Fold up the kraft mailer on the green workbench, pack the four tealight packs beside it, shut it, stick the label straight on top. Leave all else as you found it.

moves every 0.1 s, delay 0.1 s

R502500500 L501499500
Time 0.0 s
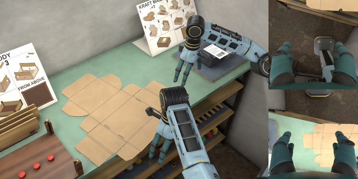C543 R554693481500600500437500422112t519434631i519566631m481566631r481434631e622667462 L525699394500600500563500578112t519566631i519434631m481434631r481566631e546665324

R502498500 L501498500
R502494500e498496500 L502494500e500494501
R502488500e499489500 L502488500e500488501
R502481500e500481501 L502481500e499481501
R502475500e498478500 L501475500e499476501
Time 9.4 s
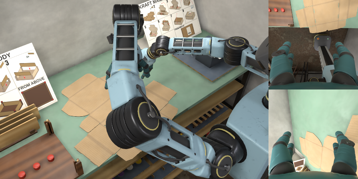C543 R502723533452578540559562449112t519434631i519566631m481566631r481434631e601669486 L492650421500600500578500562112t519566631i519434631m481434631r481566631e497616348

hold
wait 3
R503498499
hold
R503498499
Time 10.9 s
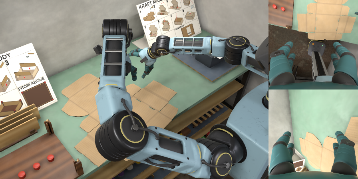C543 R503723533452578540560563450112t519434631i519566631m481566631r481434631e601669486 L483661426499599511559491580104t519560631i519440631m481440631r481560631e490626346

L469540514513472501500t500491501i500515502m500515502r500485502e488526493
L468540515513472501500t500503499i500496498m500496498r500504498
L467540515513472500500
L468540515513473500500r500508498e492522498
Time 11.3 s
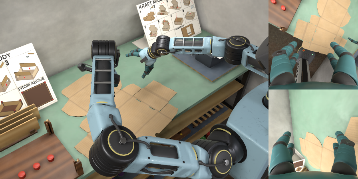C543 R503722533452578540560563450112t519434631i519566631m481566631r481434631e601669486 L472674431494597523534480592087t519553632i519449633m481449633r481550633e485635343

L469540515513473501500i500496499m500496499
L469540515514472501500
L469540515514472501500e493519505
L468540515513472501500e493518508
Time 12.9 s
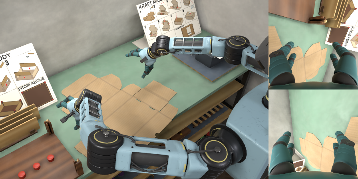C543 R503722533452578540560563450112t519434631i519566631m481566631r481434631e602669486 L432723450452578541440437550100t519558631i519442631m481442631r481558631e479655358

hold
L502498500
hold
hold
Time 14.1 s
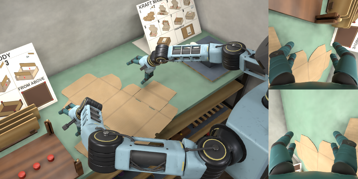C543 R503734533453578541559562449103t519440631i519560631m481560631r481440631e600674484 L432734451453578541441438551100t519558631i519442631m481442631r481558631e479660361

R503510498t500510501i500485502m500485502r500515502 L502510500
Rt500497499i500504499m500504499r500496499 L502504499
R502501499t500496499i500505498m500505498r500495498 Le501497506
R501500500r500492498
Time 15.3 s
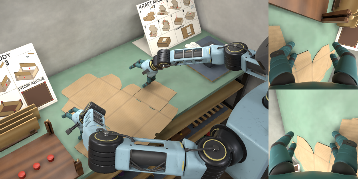C543 R507739531453578542559562448099t519442631i519557631m481557631r481442631e602676486 L436739450453578541442437552099t519558631i519443632m481444632r481558631e479660361

R537502498500503500500 L535501512500505500500
R537503499500504500500 L535501512500505500500i500496499
R537503498500504500500m500506498 L535501512500505500500m500496499
R536503498500504500500 L535501512500505500500
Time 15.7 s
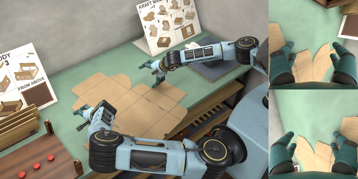C543 R519738531455578544556563446102t519442631i519560631m481559631r481442631e615674493 L447739453455578544445438555100t519558631i519442631m481443631r481558631e479660361

R536503498499503500500i500504499 L535501513501505499500i500497499
R536503499499504500500m500505498 L534502512501505500500m500494499e501500509
R537503500500504500500 L535502512501505500500i500498499e501500510
R536503499500504500500i500504499m500504499 L535502512500505500500e502499513
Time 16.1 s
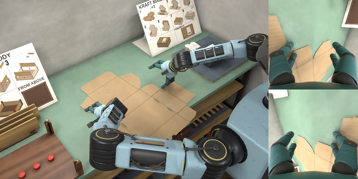C543 R531738530457578545553562443101t519442631i519559631m481560630r481442631e627673496 L459739458458578547448437559101t519558631i519441631m481444631r481558631e479661364

R536503499500504500500i500504499 L533502511500505500500m500493498
R536503499500504500500 L524502508i500498499m500492498
R536502499500503500500i500504499m500504499 Lm500491498
R536503499500504500500 Li500499500m500491498
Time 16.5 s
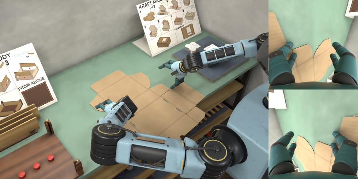C543 R544738529459578547551563441100t519442631i519558631m481559631r481442631e638672498 L469739461461578548451438561102t519558631i519440630m481444632r481558631e479660367

R534503499m500503499 Li500501500
R524502499 L501502499m500491498
R513502499501501499500i500504499
Li500501501m500491497
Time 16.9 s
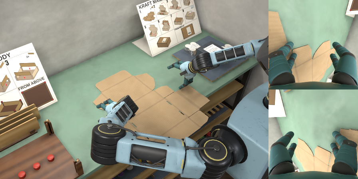C543 R554738529460578548549562439100t519442631i519558631m481559631r481442631e648672497 L469738461461578549451438561101t519558631i519441630m481443632r481558631e479660367

Rm500503500
Lm500490497
R501500501500501500500t500506500i500496500m500495500r500505500 L501499500
R499487502497502501500t500512500i500489500m500489500r500511500e499491501 L505486501498500499500
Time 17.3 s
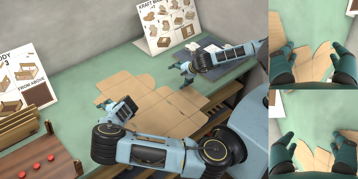C543 R554739529461578549549562439100t519442631i519558631m481558631r481442631e648671497 L469739461461578549451438561100t519558631i519441631m481443631r481558631e479660367

R497474503494505502500t500512500i500488500m500489500r500511500 L512474503496500497500
R497472501489508502500t500511500i500488500m500488500r500511500 L529476503491500493500m500497499
R498482498485511503500t500511500i500488500m500489500r500511500 L546490501487500490500m500505501
R499493497482513503500t500512500i500488500m500489500r500511500 L557503501484500487500m500507502
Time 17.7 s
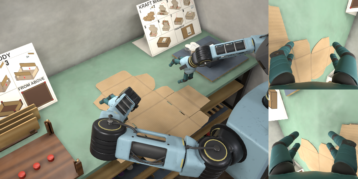C543 R553732530463582544543557430073t519457631i519545631m481545631r481455631e648668498 L475732462466583543448445565100t519558631i519442631m481435629r481558631e480657368

R498498498481514503500t500505500i500489500m500489500r500511500 L560508501482501486500
R498500497481514503500t500505500i500495500m500495500r500504500 L561510500482501486500e513498538
R498500497481513503500i500496500m500496500r500504500 L561510500482501486500
R499500496481513503500t500508499i500490499m500491499r500509499 L561510500482500486500m500501500
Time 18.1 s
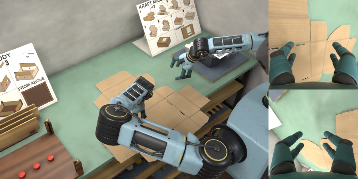C543 R553731529466589530528540413053t519466631i519535631m481535631r481464631e646668498 L496735462480595525441468574100t519558631i519442631m481441631r481558631e483655379

R499500496482513504500t500501500i500499500m500499500r500501500 L560510500483500486500
R499501496482514504500i500501500m500500499r500500499 L553514500485500487500
R499500497481514503500i500503500m500502500r500498500 L542518500488501489500
R499500497481513503500 L526523499492500493500
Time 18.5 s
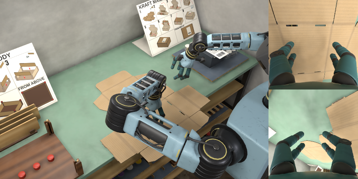C543 R552732527465593515511519402048t519468631i519532631m481533631r481467631e644669498 L517740462495600505438493578100t519558631i519442631m481442631r481558631e489658392

R498500496481513503500 L512523498497500497500
R498501496482513504500 L504516497503500502500
R498500496482514503500 L502506497508500505500
R499501496481514503500 L502499497510500507500
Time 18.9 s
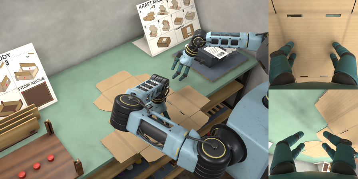C543 R551732526463593498494496400049t519467631i519533631m481533631r481467631e643671498 L521747462498600502438497578100t519558631i519442631m481442631r481558631e492663397

R499501496481514503500 L502497496511500508500
R499501497481513504500 L502498497511500508500
R499501497482513504500 L502498497510500508500i500501500
R499501497482513503500 L501499498507500506500
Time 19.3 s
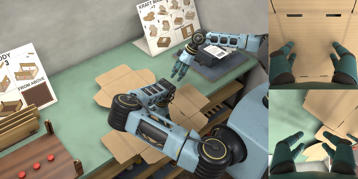C543 R551732525459590485480475405049t519467631i519533631m481533631r481467631e641673497 L522746461490599513439484577100t519558631i519441631m481442631r481558631e490660395

R499501496481514503500
R499501496481514503500 Lm500501501
R499502496481514504500
R499501496482513504500
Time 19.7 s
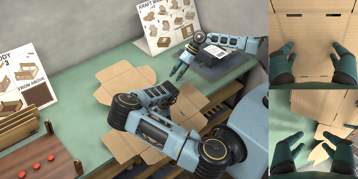C543 R550733524451582471465451420049t519467631i519533631m481533631r481467631e641676497 L522746461485597518440476576100t519558631i519441631m481441631r481558631e490659395

R499502496482513503500
R499501496482513503500 Li500502500
R499502495481514503500
R499506495481514504500
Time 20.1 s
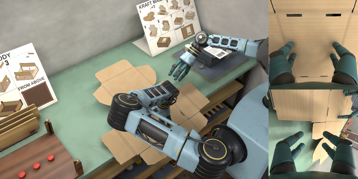C543 R549733522442572462455433440049t519467631i519533631m481533631r481467631e641679496 L522746461485597518440476576100t519558631i519442631m481441631r481558631e490659395

R497511494483513503500 Lm500502500
R495518493488508502500
R492520492494504501500
R487515488
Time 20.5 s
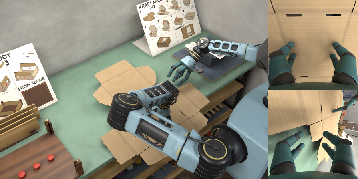C543 R548737521435563458451423460049t519467631i519533631m481533631r481467631e641684495 L522745461485597518440476576099t519558631i519443631m481442631r481558631e490659395

R482507484 Li500500501
R478500481
R478496481 L499501499500500500500
R481489484 L498503500495500496500
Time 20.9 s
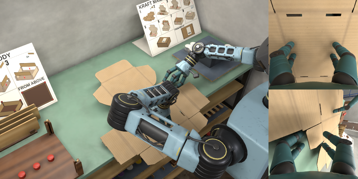C543 R542740515434562458451422462049t519467631i519533631m481533631r481467631e638686494 L522746461485597518440476576100t519558631i519442631m481442631r481558631e490659395

R485483487 L497506501490500492500
R486479488 L496508502487500489500
R485478487 L497509502487500489500
R482479485 L498508501491500492500
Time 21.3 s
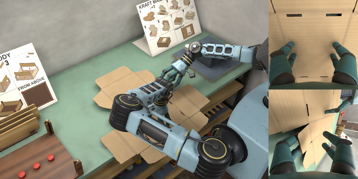C543 R537736511434562458451422461050t519466631i519533631m481533631r481467631e637685495 L522746462493599508439489578100t519558631i519442631m481442631r481558631e491661396

R480483483 Le504504506
R478488482 L499505499i500500499
R477494481t500502499
R476500481
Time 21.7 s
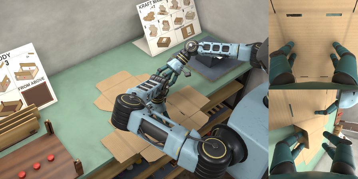C543 R530730506434562458451422461051t519466631i519533631m481533631r481467631e634682495 L522747462500600500438500579100t519558631i519442631m481442631r481558631e492663398

R477505481 Lt500499500
R480510483 Li500500501
R482514485
R485516487 Li500500501
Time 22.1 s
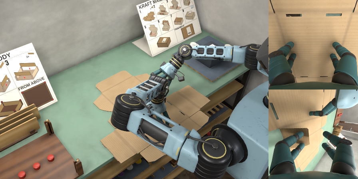C543 R521732499434562458451422461049t519467630i519533631m481533631r481467631e628683494 L521747462500600500438500579100t519558631i519442631m481442631r481558631e492662398

R486517488
R491512492t500500501
hold
Lm500502501
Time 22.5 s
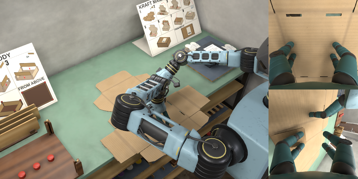C543 R517737496434562458451422461049t519468631i519533631m481533631r481467631e623686492 L521747462500600500438500579100t519558631i519442631m481442631r481558631e492662398

hold
Rt500499500
Lr500500501
R500500499
R499500499
R499501499t500499500
hold
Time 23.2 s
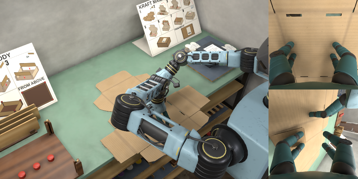C543 R516737496434562458451422461049t519467631i519533631m481533631r481467631e623686492 L521747462500600500438500579100t519558631i519442631m481442631r481558632e492662398

Rt500499500
hold
hold
R508484504t500499500 Lr500500499
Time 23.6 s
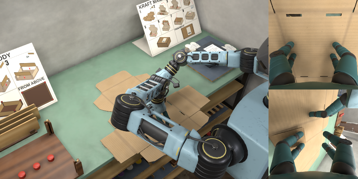C543 R516737495434562458451422461050t519467631i519533631m481533631r481467631e623686492 L521747462500600500438500579100t519558631i519442631m481442631r481558632e492662398

R518468507 L499503500
R529458505500499500500 L499495505
R538460497e542478512 L498486512r500501500
R545468485 L498484526500499500500
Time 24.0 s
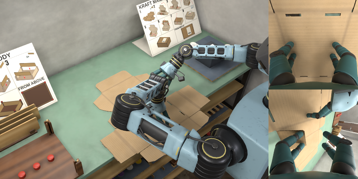C543 R523727497434562458451422461050t519466631i519533631m481533631r481467631e629682495 L521747463500600500438500579100t519557631i519441631m481442631r481558631e493662398

R549477473 L499489537t500501500m500499500
R545489460t500501500 L500498539
R539500451 L500506534501499501500r500499500
R530509444 L500513521
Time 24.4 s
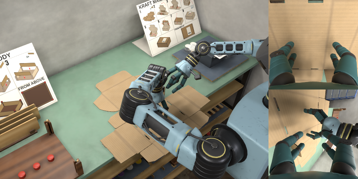C543 R537720490434562459451422461050t519466631i519533631m481533631r481467631e648676496 L521743474501600499438501578100t519558631i519442631m481443632r481559631e499663405

R523515440 L499517509
R520517439 L499513501
R519518438
R519519440
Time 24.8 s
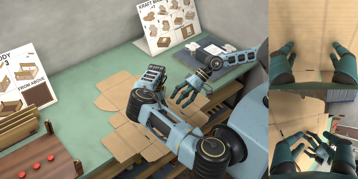C543 R547725467434562458451422461050t519467631i519533631m481533631r481467631e658675495 L521747480500600500437500578101t519558631i519441631m481442631r481558631e504667409

R518519440 Lr500501500
R519518441 Lt500499500
R519518441 Lm500501499
R517520446499500502500e504529490
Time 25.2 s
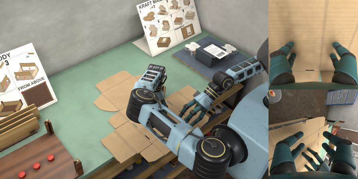C543 R553731449434562458451422461050t519467631i519533631m481533631r481467631e660677493 L521747480500600500437500578101t519558631i519441631m481442631r481558631e504667409

R514522452499501503500e513548478
R510528466499504507500e522554467
R506535481499508510500e527548462 L500505499500500500500i500501500m500501501
R500533497499508511500e522533469
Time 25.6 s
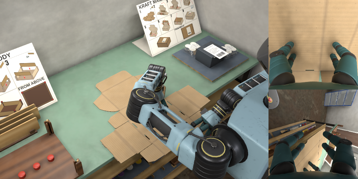C543 R558740431430558459455419464049t519467631i519533631m481533631r481467631e664692487 L521747480500600500437500578101t519558631i519441631m481442630r481558631e504667409

R493525509499507509500e511520480 Li500502500
R489507515e503510491
R489490515e501503498
R492476511e502499500 Lt500499501r500501501
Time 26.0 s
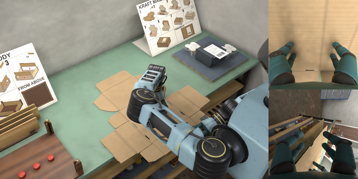C543 R556747433422550463460414468049t519467631i519533631m481533631r481467631e669701479 L521747480500600500437500578100t519558631i519442631m481442631r481558631e504668409

R494469507500500500500e503499500
R492466510499498499500e499498502 L500505498
R489466514498495499500e492496507
R484469520498493498500r500503500
